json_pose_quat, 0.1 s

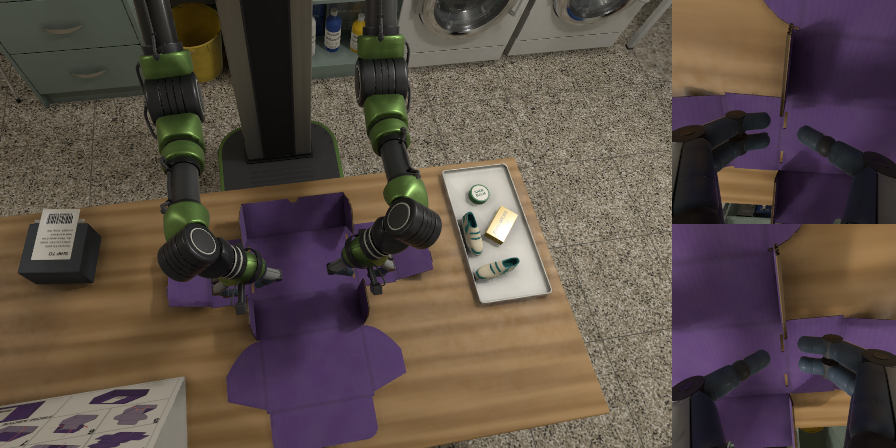R 662 -115 57, -1 0 -100, 0 -100 0, 26, tips 0 -22 129, 12 22 131, -12 21 130. L 664 118 58, 0 0 -100, 0 -100 0, 26, tips 0 22 129, 12 -21 130, -12 -21 130. Base. Camera 973 -38 1010, -41 12 -91, 16 98 6
{"right": {"position": [0.662, -0.115, 0.057], "rotation": [0.000, -1.000, 0.000, 0.004], "gripper": 0.026, "thumb": [0.000, -0.022, 0.129], "index": [0.012, 0.022, 0.131], "middle": [-0.012, 0.021, 0.130]}, "left": {"position": [0.664, 0.118, 0.058], "rotation": [0.002, -1.000, 0.000, 0.000], "gripper": 0.026, "thumb": [0.000, 0.022, 0.129], "index": [0.012, -0.021, 0.130], "middle": [-0.012, -0.021, 0.130]}, "base": [0.000, 0.000, 0.000]}

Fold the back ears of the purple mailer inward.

{"right": {"position": [0.692, -0.117, 0.046], "rotation": [0.000, -1.000, 0.000, 0.003], "gripper": 0.017, "thumb": [0.000, -0.017, 0.129], "index": [0.012, 0.016, 0.131], "middle": [-0.012, 0.017, 0.130]}, "left": {"position": [0.694, 0.119, 0.047], "rotation": [0.002, -1.000, 0.000, -0.001], "gripper": 0.017, "thumb": [0.000, 0.017, 0.129], "index": [0.012, -0.016, 0.131], "middle": [-0.012, -0.017, 0.130]}}
